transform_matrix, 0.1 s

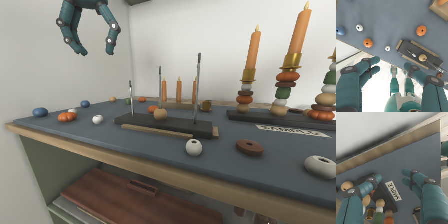R 330 -432 97, 5 11 -99, -72 69 4, 43, tips 0 -31 146, 12 29 147, -12 30 147. L 508 154 211, 0 0 -100, 0 -100 0, 52, tips 0 35 146, 12 -34 147, -12 -34 147. Base. Head -4 16. Camera 185 -6 132, 96 -7 -27, -7 -100 0
right matrix: -0.687 -0.724 0.053 0.330 -0.717 0.688 0.111 -0.432 -0.117 0.038 -0.992 0.097; gripper: 0.043; thumb: 0.000 -0.031 0.146; index: 0.012 0.029 0.147; middle: -0.012 0.030 0.147
left matrix: 1.000 0.000 0.001 0.508 0.000 -1.000 -0.001 0.154 0.001 0.001 -1.000 0.211; gripper: 0.052; thumb: 0.000 0.035 0.146; index: 0.012 -0.034 0.147; middle: -0.012 -0.034 0.147
base: 0.000 0.000 0.000
head: -0.070 0.273

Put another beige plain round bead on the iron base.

right matrix: -0.423 -0.906 0.014 0.353 -0.894 0.420 0.154 -0.467 -0.146 0.052 -0.988 0.093
left matrix: 1.000 0.000 0.000 0.512 0.000 -1.000 0.000 0.189 0.000 0.000 -1.000 0.174
